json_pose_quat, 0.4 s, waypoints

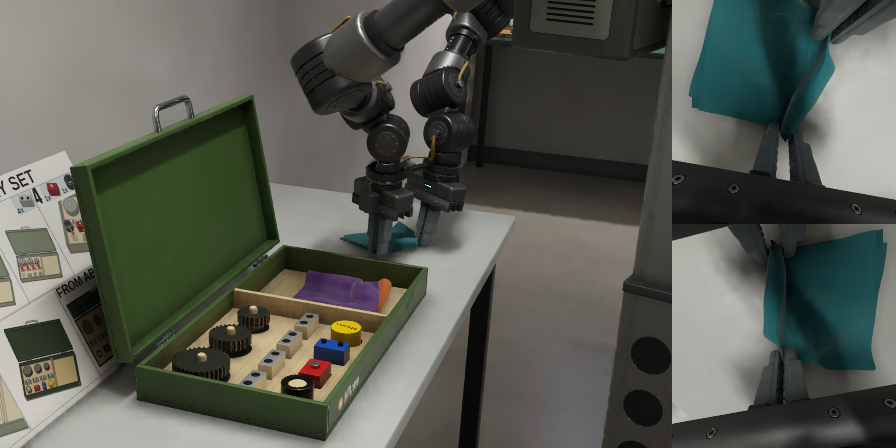R 368 -43 16, 12 11 -99, 97 -22 10, 4. L 407 58 18, 6 -3 -100, -97 23 -7, 13. Base. Camera -460 1514 632, 52 -79 -32, -83 -56 4
{"right": {"position": [0.368, -0.043, 0.016], "rotation": [0.005, -0.776, -0.625, -0.083], "gripper": 0.004}, "left": {"position": [0.407, 0.058, 0.018], "rotation": [0.015, -0.619, 0.784, -0.033], "gripper": 0.013}, "base": [0.000, 0.000, 0.000]}

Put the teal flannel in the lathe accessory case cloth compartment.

{"right": {"position": [0.369, -0.045, 0.012], "gripper": 0.006}, "left": {"position": [0.407, 0.058, 0.022], "rotation": [0.013, -0.619, 0.784, -0.033], "gripper": 0.010}}
